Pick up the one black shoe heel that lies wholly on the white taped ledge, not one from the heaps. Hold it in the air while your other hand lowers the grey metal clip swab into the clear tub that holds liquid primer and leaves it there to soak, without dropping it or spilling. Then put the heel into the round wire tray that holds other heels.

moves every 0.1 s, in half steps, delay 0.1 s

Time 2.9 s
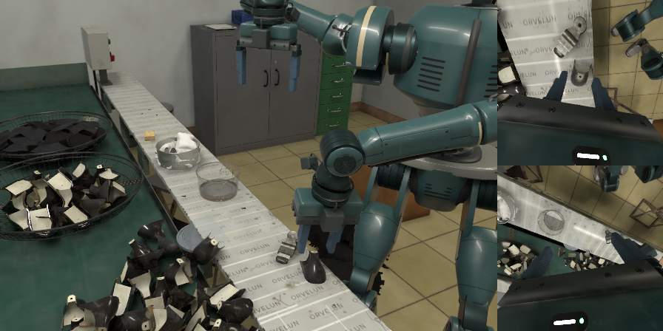C525 R505560470500600500590500456110e502519544 L528623409492599515599506512047e605550403

L499516502
L500506500
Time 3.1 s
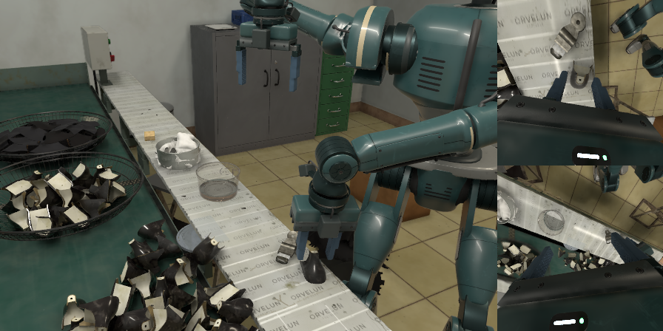C525 R505560470500600500590500456110e502519544 L528626409493599513599505510047e604552405

hold
L500500500500500500460
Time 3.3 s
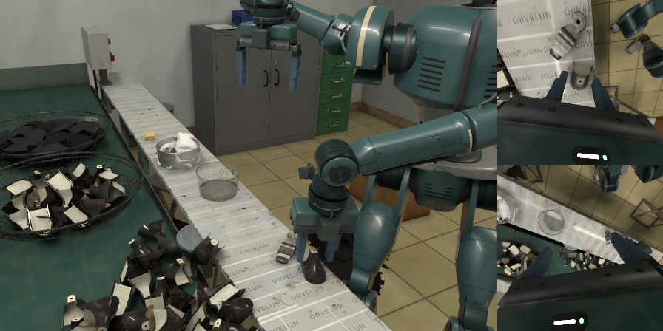C525 R505560470500600500590500456110e502519544 L528627409493599513599505510047e604552405

L500500500500500500460
L500500500500500500460
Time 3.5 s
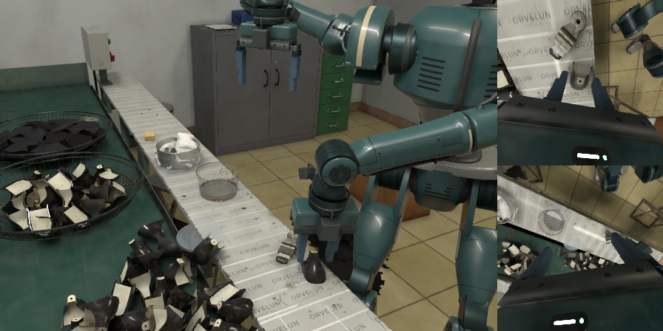C525 R505560470500600500590500456110e502519544 L528627409493599513599505510041e604552405

L500500500500500500464
hold
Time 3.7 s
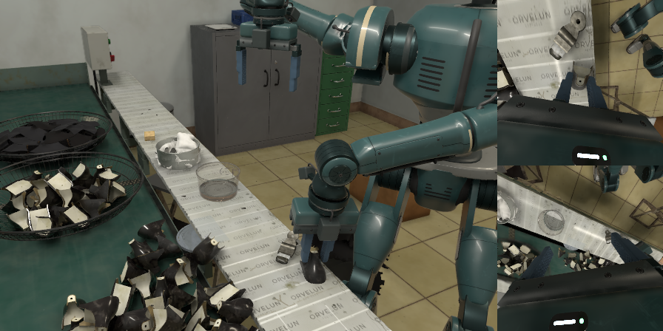C525 R505560470500600500590500456110e502519544 L528627409493599513599505510023e604552405

hold
hold
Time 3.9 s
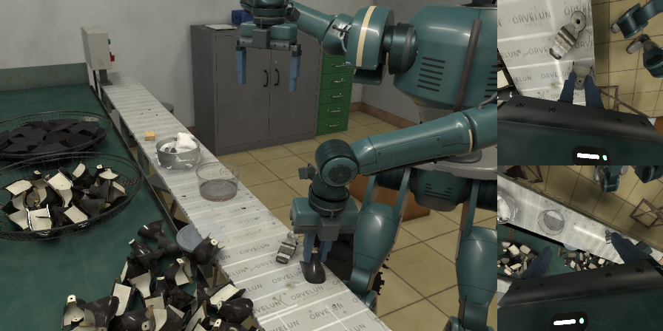C525 R505560470500600500590500456110e502519544 L528627409493599513599505510019e604552405

hold
R502510492500500500460 L499484497
R505522484499500502460 L501466494499502502500
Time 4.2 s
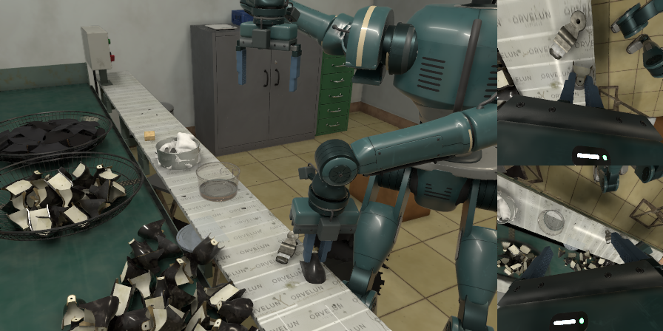C525 R505560470500600500590500456110e502519544 L528627409493599513599505510019e604552405

R511540471497500501460 L504448486494508506500
R515554460497498501460 L504436479489514510500
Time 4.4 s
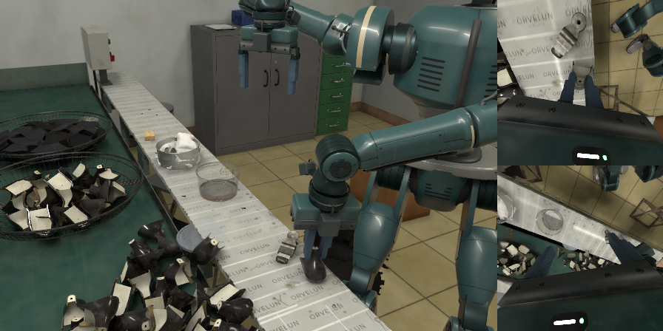C525 R505562468499600500590501456097e501520543 L528624408493599513599506510019e605550404

R516566451496498502462e479500459 L504446474485520512500
R518570448494498501500e491464457 L503464472484522514500
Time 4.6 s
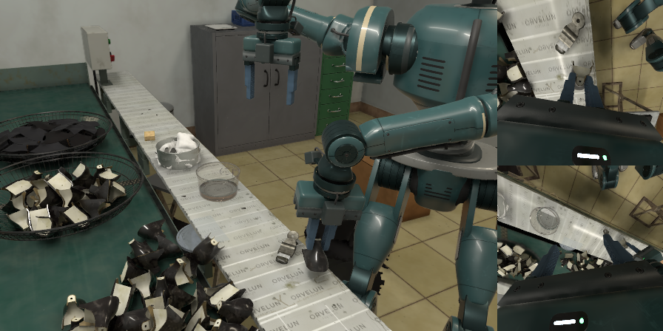C525 R507568464499600499590500456079e498522539 L528617406490599509599510504019e607545400

R520572444494498501500e493450442 L503474472482524517500
R520576442494500501500e492452429 L504476470480526518500
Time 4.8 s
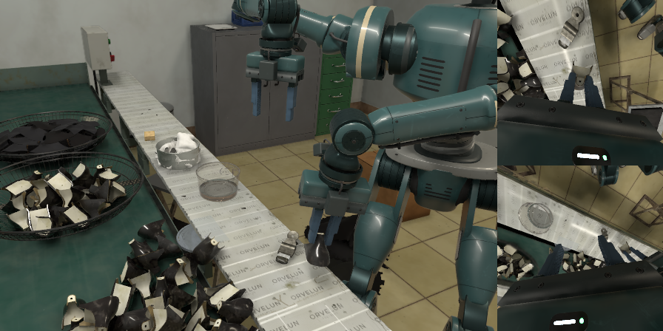C525 R509576459498600497590500457061e497519534 L529613403485599505599515495019e610541397

R519578439494500501500e490460417 L504476470480528518500
R519578439493498503500e488476408 L504476470480528518500
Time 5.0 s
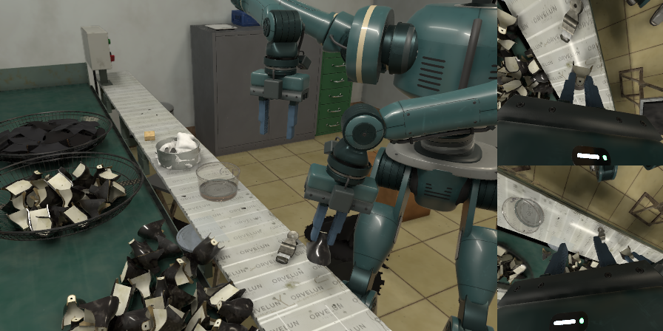C525 R511584452497600496590501457050e496513526 L529610400479598499597521484019e614538394

R521578440493498503500 L504474470480526518500
R520578442493498500500 L503474472480526518500
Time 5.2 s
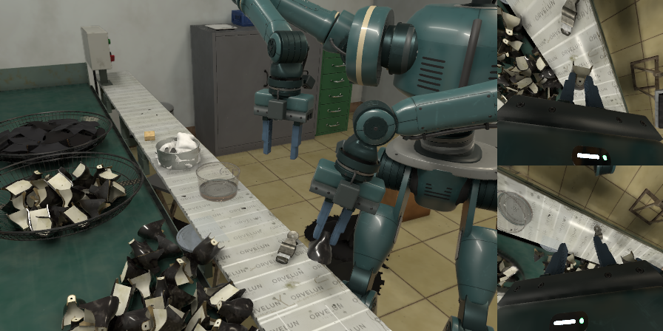C525 R512593446496600494591501457050e494510516 L530608396472596495593526472019e618535391

R518578441493498500500 L502476473481526516500
R515578441493500503500 L503478476483524516500
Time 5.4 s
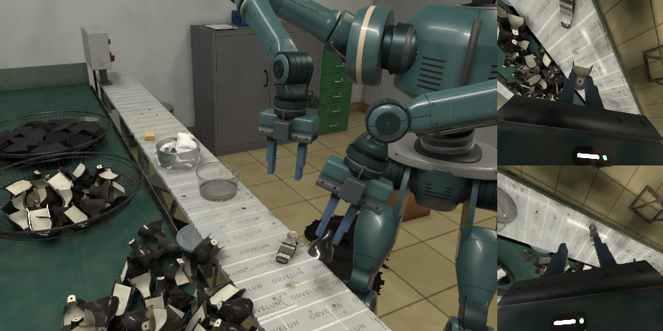C525 R515601440496600492591500458050e494509505 L530605393464593491587530461019e622533388

R512576446493500503500 L503482480487518510500
R509568454494498501500 L501490487491512506500
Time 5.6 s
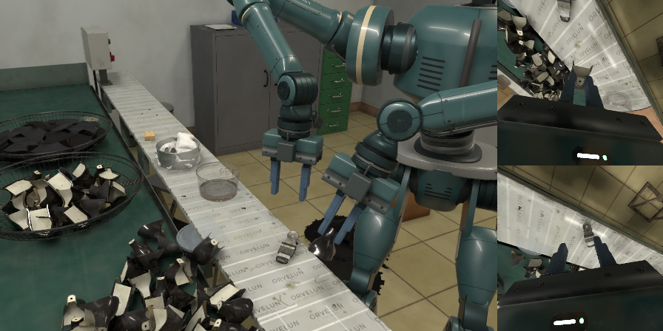C525 R516610433495599491591500458050e494510493 L530602391458590489581532451019e625531386

R505550465 L499494494495506504500
R501534475497500501500
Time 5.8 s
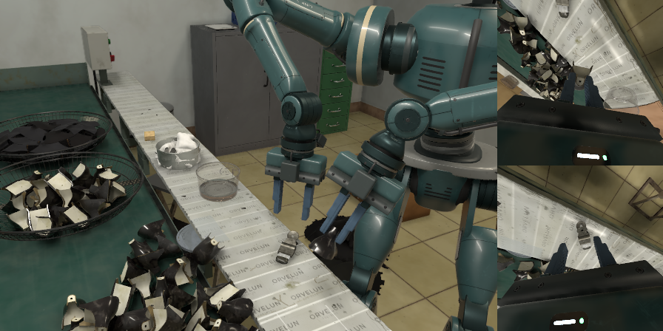C525 R517618429495599489591500459050e495513484 L530601389455588488578532446019e627531385

R500518488497500501500
hold
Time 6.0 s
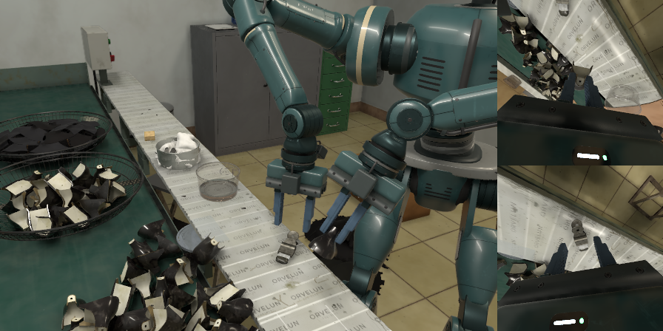C525 R518622426495599488591500459050e495514479 L530601389454588487577532445019e627530385

hold
hold
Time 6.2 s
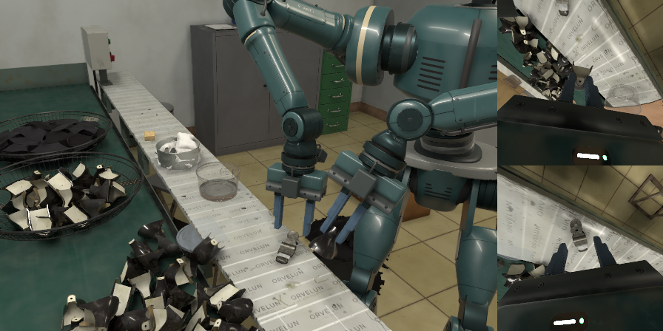C525 R518623425495599488591500459050e495515479 L530601389454588487577532445019e627530385

R498510496
R494524494
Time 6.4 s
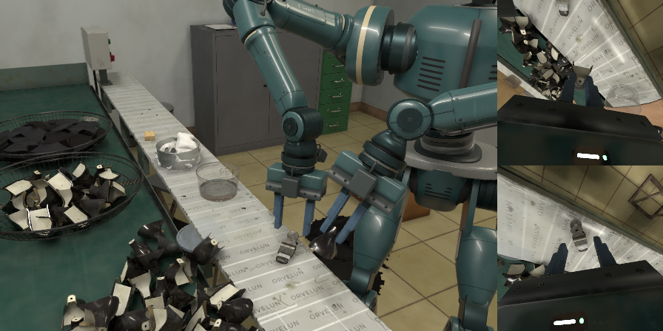C525 R518623425495599487591500459050e495515479 L530601389454588487577532445019e627530385

R494536491
R494540491500498500500
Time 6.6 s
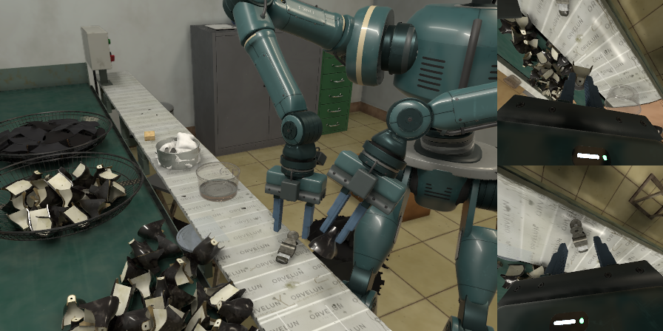C525 R517625425494599488591500459050e495516477 L530601389454588487577532445019e627530385

R497534493
R499524497
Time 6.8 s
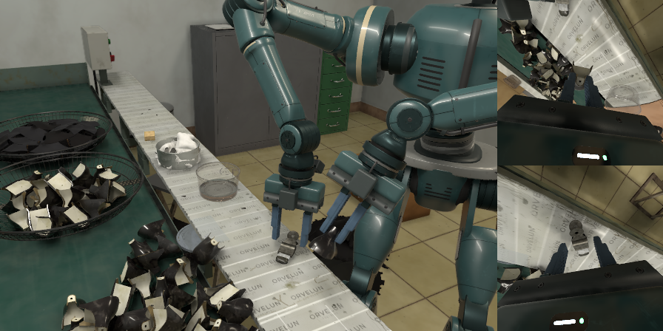C525 R516629424495599488592500460050e495519475 L530601389454588487577532445019e627530385

R499512497
hold
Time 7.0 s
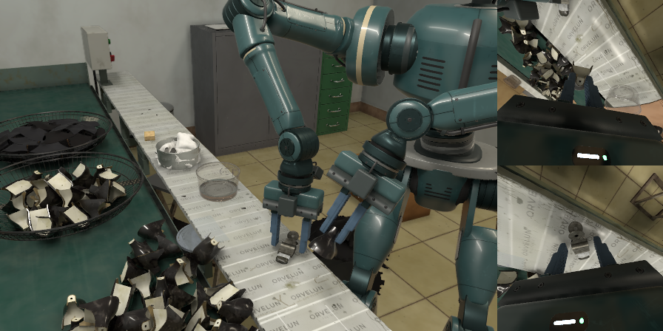C525 R516632424495599488592500460050e495521473 L530601389454588487577532445019e627530385

hold
R500500500500500500460
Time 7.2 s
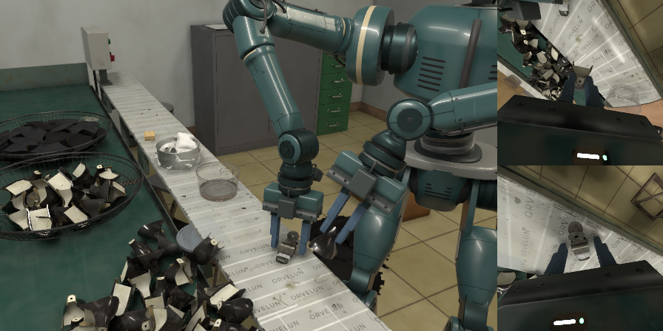C525 R516633423495599488592500460050e495521473 L530601389454588487577532445019e627530385

R500500500500500500460
R500500500500500500460
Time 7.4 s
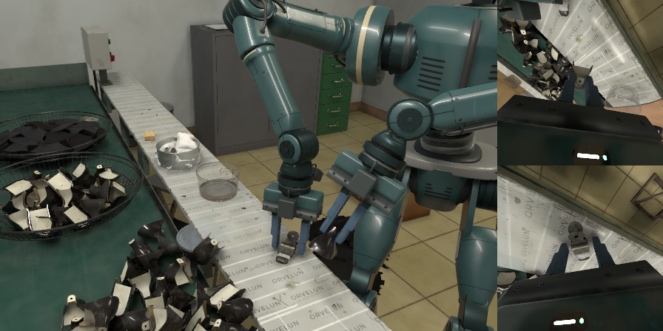C525 R516633423495599488592500460041e495521473 L530601389454588487577532445019e627530385

R500500500500500500463
hold
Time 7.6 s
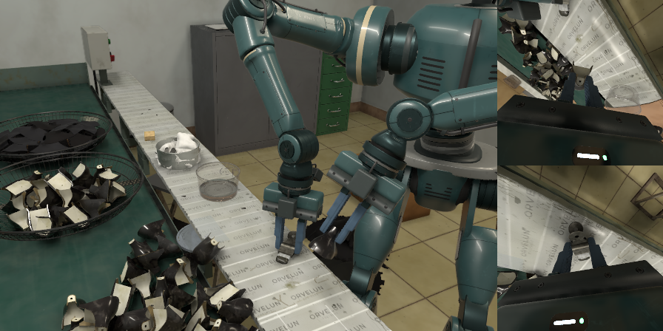C525 R516633423495599488592500460030e495521473 L530601389454588487577532445019e627530385

hold
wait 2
R498486503
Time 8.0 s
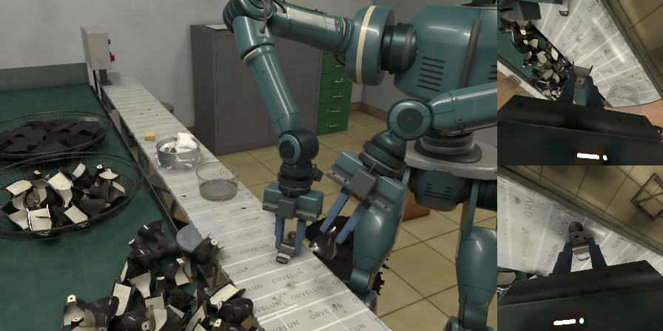C525 R516633423495599488592500460030e495521473 L530601389454588487577532445019e627530385

R495472509500502500500
R484454523500506500500
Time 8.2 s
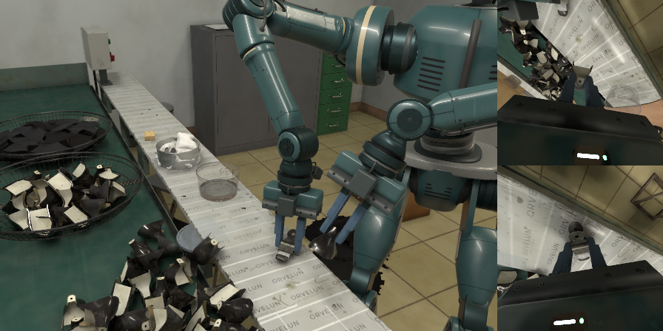C525 R516631424495599487592500460030e495520474 L530601389454588487577532445019e627530385

R471446539501510498500
R459448559504516498500e480482598
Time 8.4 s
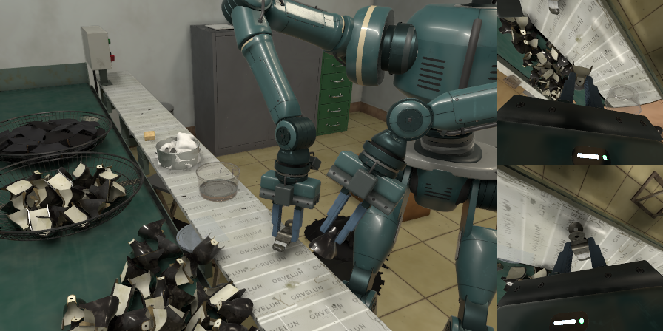C525 R514625427494599487590500457030e494517478 L530601389454588488577533445019e627530385

R450460573505522496500
R445464581506526494500
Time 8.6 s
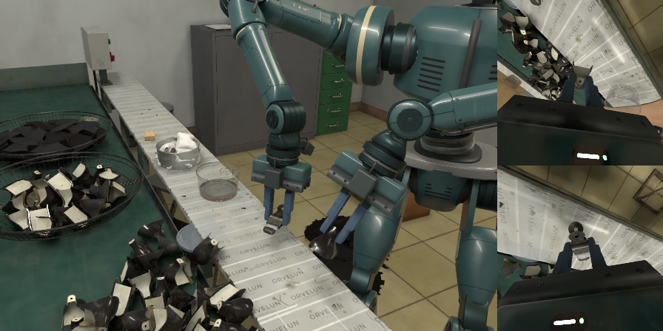C525 R509620434495599489587499451030e492515489 L530601389454588487577533445019e627530385

R444466580508526495500
R453472569508524495500
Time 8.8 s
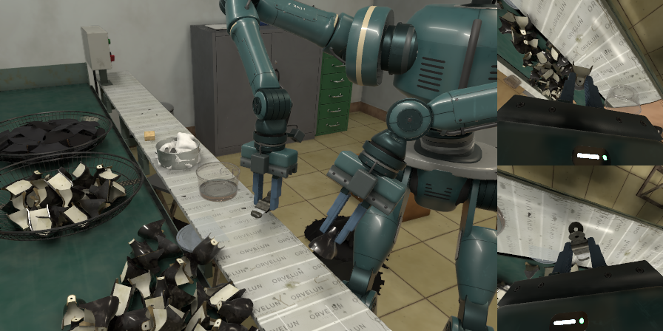C525 R503616443496600491582498443030e491516503 L530601389454588487577533445019e627530385

R459476559507520497500e502540593
R461478556506518499500e508534587
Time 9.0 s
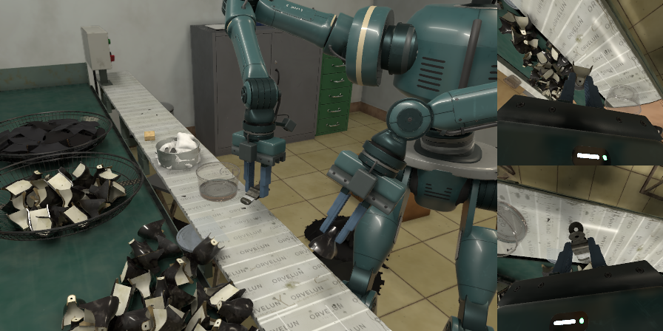C525 R499614450498600494577497436030e491518515 L530601389454588487577532445019e627530385

R460482558507518497500e517492560
R456484564507520497500e527452536
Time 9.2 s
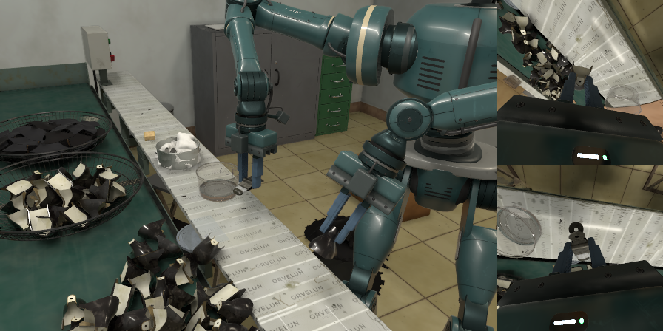C525 R495611456499600495573497432030e492523524 L530601389454588487577532445019e627530385

R450488570507524497500e530446535
R445494579505526496500
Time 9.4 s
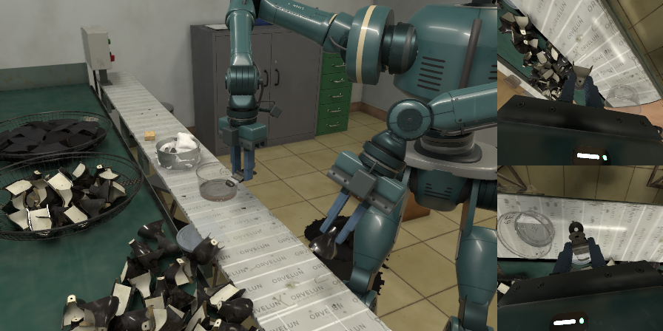C525 R491610463500600498568498426030e495518529 L530601389454588487577533446019e627530385

R442500582505526496500
R446504577507524497500
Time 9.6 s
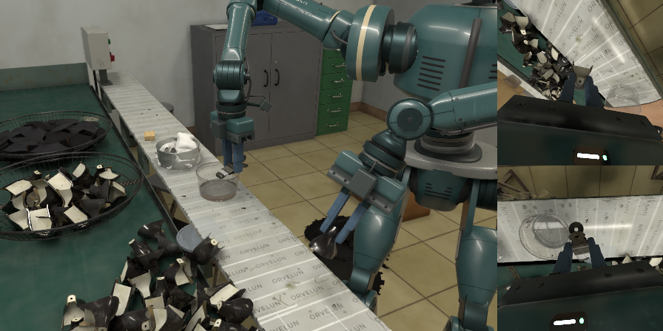C525 R485610472502600499560498420030e498513532 L530601389454588487577532445019e627530385

R455504566507520497500
R468502548504514498500
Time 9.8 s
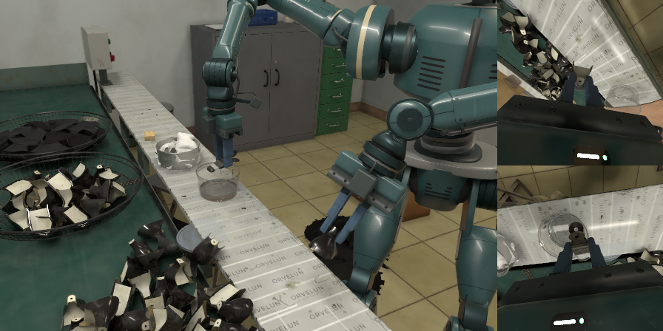C525 R480610480503600501553499415030e501510535 L530601389454588487577532445019e627530385

R480500528503508499500
R491500511503504499500
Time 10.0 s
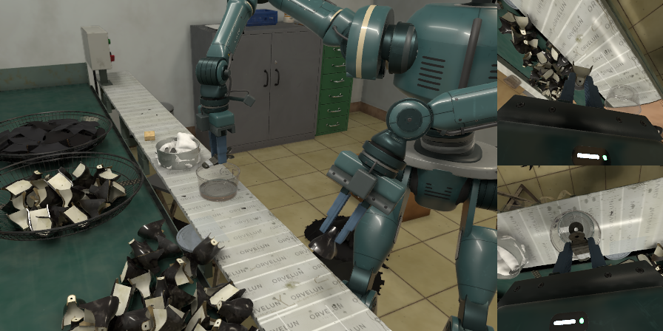C525 R477610485504600502549499413030e503508536 L530601389454588487577532445019e627530385

hold
hold
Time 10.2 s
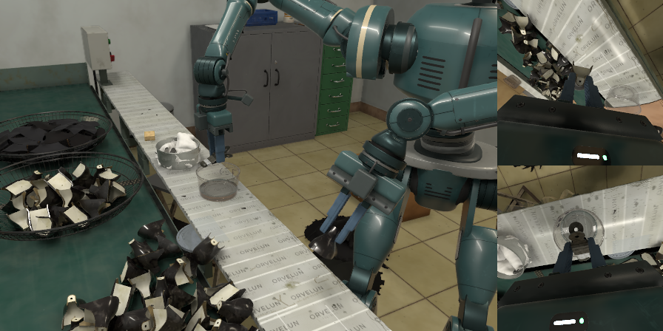C525 R476610485505600503548500412030e503508536 L530601389454588487577532445019e627530385

hold
R502510501
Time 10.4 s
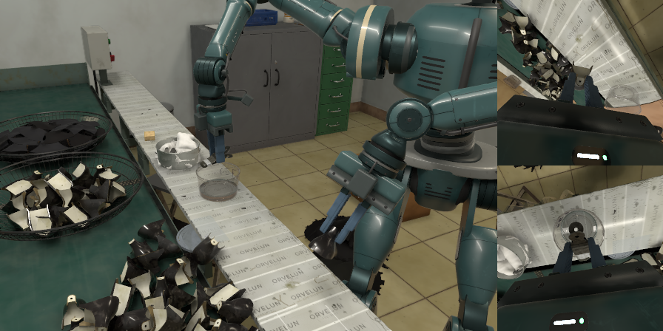C525 R476610485505600503548500412030e503508536 L530601389454588487577532445019e627530385

R504522505
R503540507
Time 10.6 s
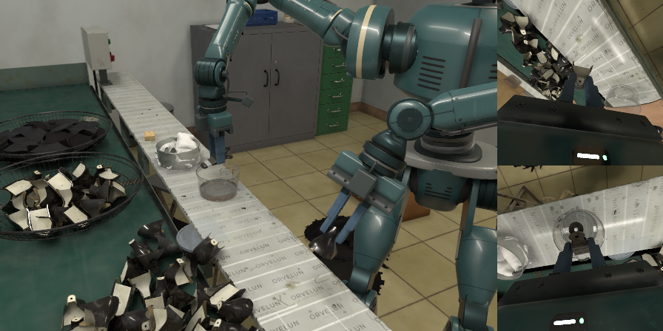C525 R477612486505600503548500413030e502509536 L530601389454588487577532445019e627530385

R503554507499500502500
R502560504
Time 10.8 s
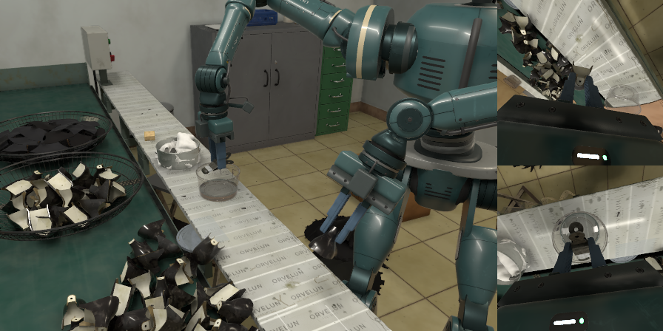C525 R477617486505600503549500413030e501510536 L530601389454588487577532445019e627530385

R500554500
R500540500
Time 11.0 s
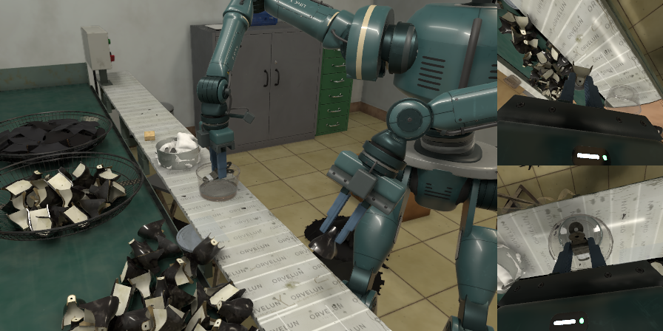C525 R477623487504600502548500413030e499514535 L530601389454588487577532445019e627530385

R500528500
R500522500
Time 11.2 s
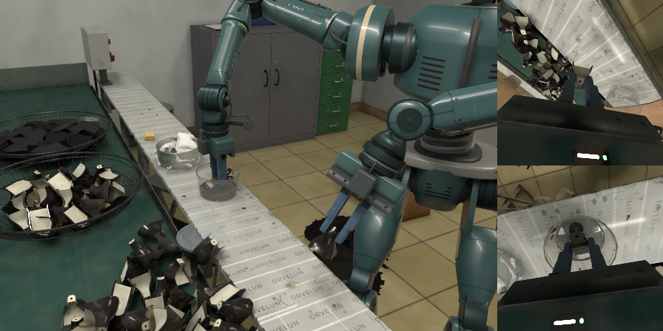C525 R477627487504600502549500413030e497518534 L530601389454588487577532445019e627530385

R498518499
R500510500
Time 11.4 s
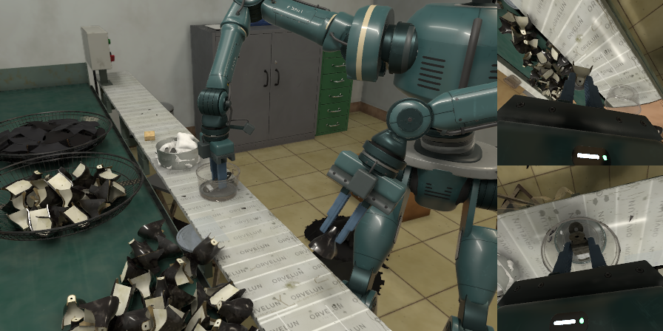C525 R477629487504600502548500413030e497520534 L530601389454588487577532445019e627530385

R500502500500500500511
hold
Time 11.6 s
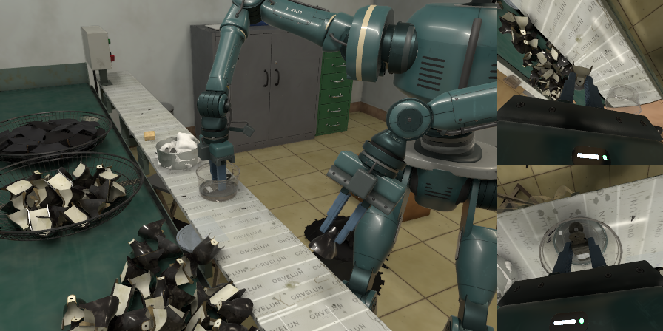C525 R477630487504600502549500413030e496521534 L530601389454588487577532445019e627530385

hold
hold
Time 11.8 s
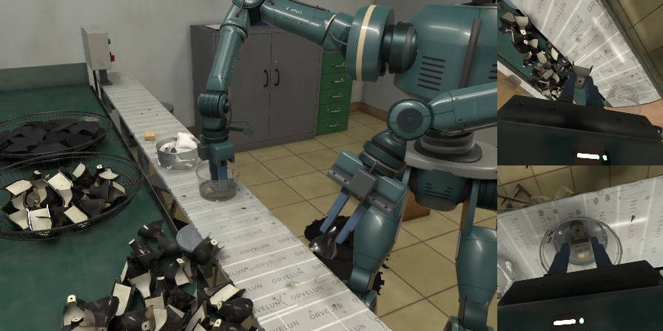C525 R477630487504600502548500413041e496521534 L530601389454588487577532445019e627530385

hold
hold
